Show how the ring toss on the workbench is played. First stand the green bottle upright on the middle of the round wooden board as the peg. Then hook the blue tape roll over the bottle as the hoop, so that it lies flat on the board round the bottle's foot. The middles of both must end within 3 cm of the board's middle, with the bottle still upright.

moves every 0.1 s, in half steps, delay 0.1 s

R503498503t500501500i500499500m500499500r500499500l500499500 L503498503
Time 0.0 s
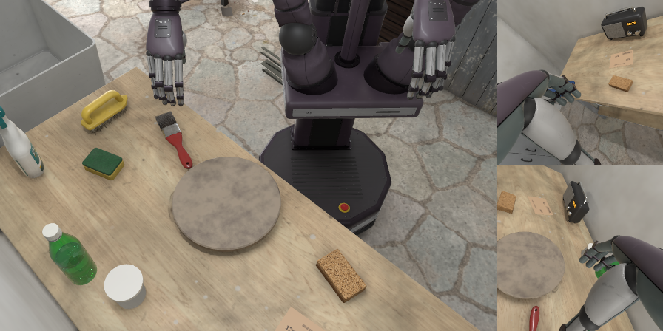C553 R458670438500600500500500400115t515476637i521609641m504609641r487610636l472611618e508626537 L578650423500600500500500600114t515524637i521391641m504391641r487390636l472389618e647626506

R512508492503496503500t500511502i500488500m500488500r500488500l501490503
R528522474507488505500t500512502l501489502
R549542453512478508500t500516501i500489500m500488500r500488500l500486501
R567560434519468509500t500514500i500488500m500488500r500488500l500488500
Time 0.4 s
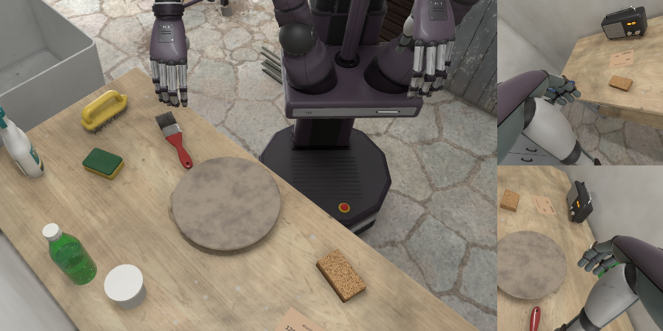C553 R461672435499600503504503400097t515487639i521598641m504598641r487599636l473600621e508627536 L578650423500600500500500600114t515524637i521391641m504391641r487390636l472389618e647626506

R577574421522464512500t500512500i500488500m500488500r500488500l500488500
R584578415522462512500t500511500i500488500m500488500r500488500l500488500
R586578416522460512500t500504500i500490500m500490500r500490500l500495500
R586578416522460512500t500503500i500495500m500495500r500495500l500496500
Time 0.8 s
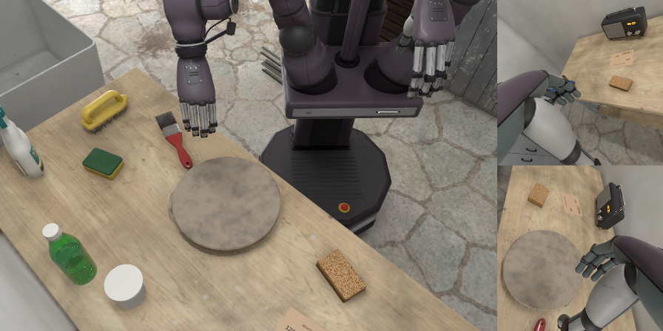C553 R473685422490598515525517405066t515503640i521583641m504583641r487584636l473583621e505627524 L578650423500600500500500600114t515524637i521391641m504391641r487390636l472389618e647626506

R584580417522460512500t500502500i500497500m500496500r500497500
R584580417523460514500
R586580419523460514500t500498500m500499500
R586578419522460512500t500505500i500495499m500498499
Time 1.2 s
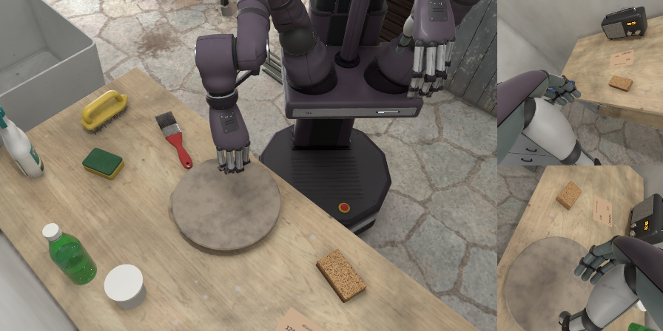C553 R487699407478594525545533417058t515505640i521579641m504578641r488579636l473582621e503631506 L578650423500600500500500600114t515524637i521391641m504391641r487390636l472389618e647626506

R586580419522460512500t500499500i500499500m500500499
R586580419522460512500t500505500i500497500m500499500
R583578422522462512500t500499500i500502501m500501501
R578574426519464512500i500502500
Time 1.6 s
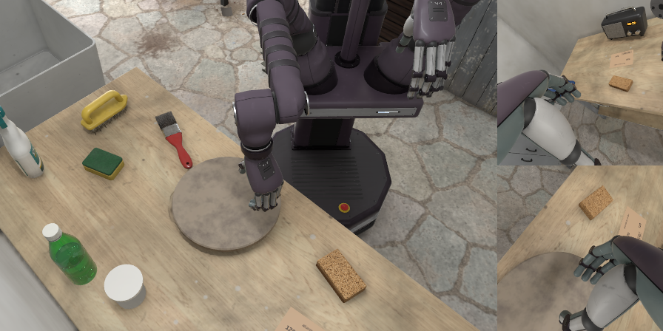C553 R501713393464588531560547436054t515507640i521576641m504577640r488579636l473582621e507640484 L578650423500600500500500600114t515524637i521391641m504391641r487390636l472389618e647626506

R565562438517470509500i500502500
R549546455512478508500
R531526474507486505500
R515512489
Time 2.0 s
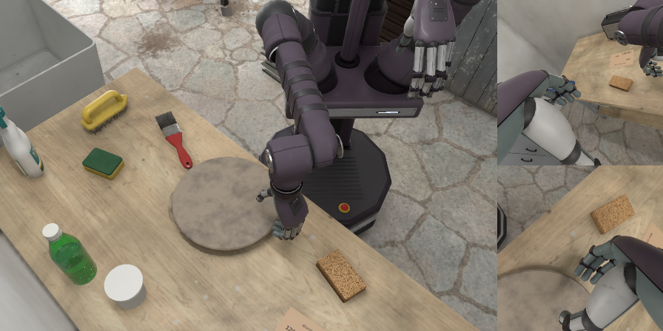C553 R511723382454583533567556452057t515506640i521578641m504578641r488579636l473582621e514652467 L578650423500600500500500600114t515524637i521391641m504391641r487390636l472389618e647626506

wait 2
R501498501500500500500
hold
R500502503
R500518503
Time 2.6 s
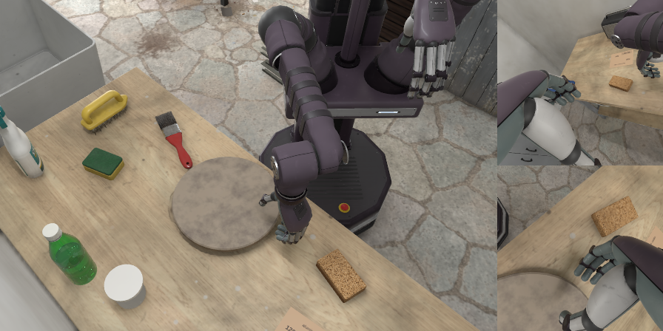C553 R512724381453582533568557454057t515506640i521578641m504578641r488579636l473582621e515654464 L578650423500600500500500600114t515524637i521391641m504391641r487390636l472389618e647626507

R498536504
R497554506
R495560507
R490550512
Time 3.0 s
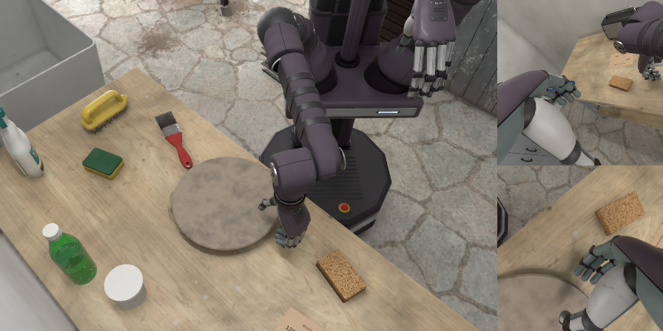C553 R511731382453582533568557454057t515506640i521578641m504578641r488579636l473582621e515655464 L578650423500600500500500600114t515524637i521391641m504391641r487390636l472389618e647626506

R484536515
R479518516
R479508516
R487502512
